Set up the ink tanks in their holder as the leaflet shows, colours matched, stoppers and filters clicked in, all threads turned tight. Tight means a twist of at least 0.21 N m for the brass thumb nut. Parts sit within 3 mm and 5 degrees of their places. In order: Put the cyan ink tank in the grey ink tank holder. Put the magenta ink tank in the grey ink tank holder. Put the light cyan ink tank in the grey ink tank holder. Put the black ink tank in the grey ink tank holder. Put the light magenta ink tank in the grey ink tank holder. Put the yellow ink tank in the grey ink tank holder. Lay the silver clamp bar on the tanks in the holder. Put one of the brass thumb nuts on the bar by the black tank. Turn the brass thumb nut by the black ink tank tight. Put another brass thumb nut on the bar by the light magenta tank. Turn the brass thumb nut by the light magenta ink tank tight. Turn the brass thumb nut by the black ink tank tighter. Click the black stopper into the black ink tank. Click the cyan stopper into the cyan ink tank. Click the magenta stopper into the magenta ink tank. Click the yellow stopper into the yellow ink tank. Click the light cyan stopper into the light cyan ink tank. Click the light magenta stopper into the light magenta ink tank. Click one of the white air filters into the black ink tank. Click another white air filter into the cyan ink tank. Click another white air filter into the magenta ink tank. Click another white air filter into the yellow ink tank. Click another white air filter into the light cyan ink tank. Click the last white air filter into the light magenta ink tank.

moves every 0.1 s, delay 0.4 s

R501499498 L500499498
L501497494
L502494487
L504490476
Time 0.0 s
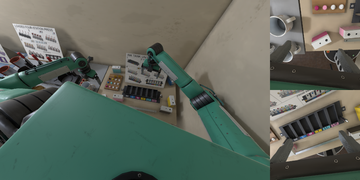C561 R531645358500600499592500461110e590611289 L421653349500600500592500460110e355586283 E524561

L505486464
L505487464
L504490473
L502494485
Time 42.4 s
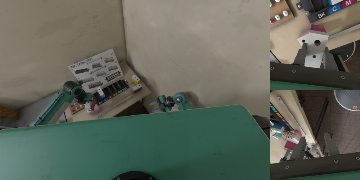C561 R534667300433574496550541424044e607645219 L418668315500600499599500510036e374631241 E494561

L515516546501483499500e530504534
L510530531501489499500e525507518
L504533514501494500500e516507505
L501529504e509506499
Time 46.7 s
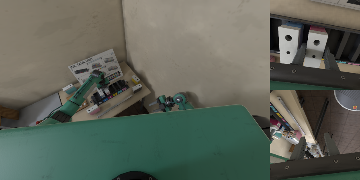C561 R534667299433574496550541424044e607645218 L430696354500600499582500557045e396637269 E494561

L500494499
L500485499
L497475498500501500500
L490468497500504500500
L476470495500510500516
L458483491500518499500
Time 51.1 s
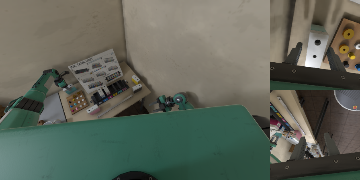C561 R534667299433574496550541424044e608645218 L337697357500600500567500426060e372611277 E494561

L501498499500500501460
L501498499500500501490
L501498499500500500490
L501490499500500500490
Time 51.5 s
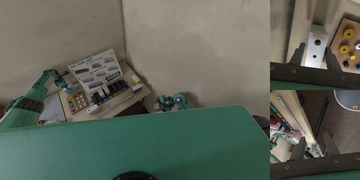C561 R534667299433574496550541424044e608645218 L337697357501600500567499426036e373611277 E494561

L501480499
L503463498500499500500
L508447496501497500500e475484480
L516440493500494500500
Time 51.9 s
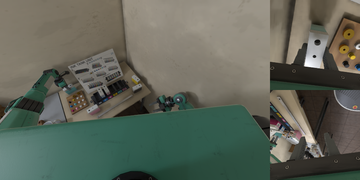C561 R534667299433574496550541424044e608645218 L338696357500600500567500426036e372611276 E494561

L526443489500491499500
L539456487500487500500
L550470483500483500500
L558484482500481499500
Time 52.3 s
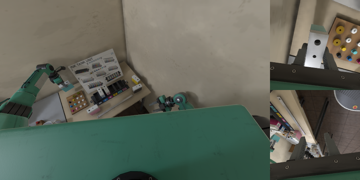C561 R534667299433574496550541424044e608645218 L341676356499600500571500429036e362605267 E494561

L561494483500479499500
L564499487500478500500
L565501491500478500500
L565502497499478499500
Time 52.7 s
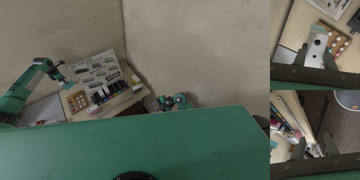C561 R534667299433574496550541424044e608645218 L361663350499600501585501448036e357604257 E494561

L565502502500478499500e523522518
L564502506500478500500e527522522
L562502510500478500500e533523526
L562503514500478500500e539523529
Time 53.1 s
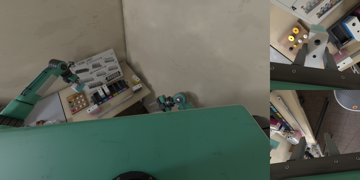C561 R534667299433574496550541424044e608645219 L389664347500600500598500479036e363612258 E494561

L562504518501478500500e543522531
L559505521501479500500e546518531
L559505524500479500500e549515532
L555509525500480500500e550511530
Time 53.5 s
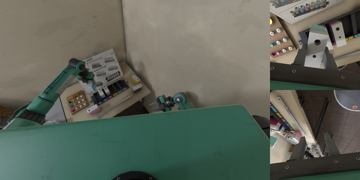C561 R534667299433574496550541424044e608645218 L416666351500600500599500513036e377622269 E494561

L551516524501481500500e548509525
L537524518501486500500
L524532511501492500500
L511531505501496500500
